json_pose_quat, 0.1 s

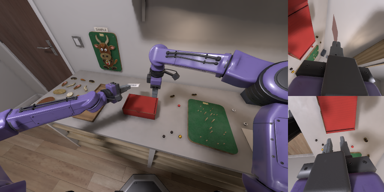R 524 -61 191, 0 0 -100, 99 -16 0, 26. L 564 96 204, 76 -61 -23, 30 1 95, 0. Base. Head 0 45. Camera 132 0 563, 71 0 -71, 0 -100 0
{"right": {"position": [0.524, -0.061, 0.191], "rotation": [0.000, 0.763, 0.647, -0.003], "gripper": 0.026}, "left": {"position": [0.564, 0.096, 0.204], "rotation": [0.584, 0.671, 0.405, 0.211], "gripper": 0.000}, "base": [0.000, 0.000, 0.000], "head": [0.000, 0.786]}

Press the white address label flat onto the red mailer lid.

{"left": {"position": [0.562, 0.094, 0.202], "rotation": [0.584, 0.672, 0.404, 0.210]}}
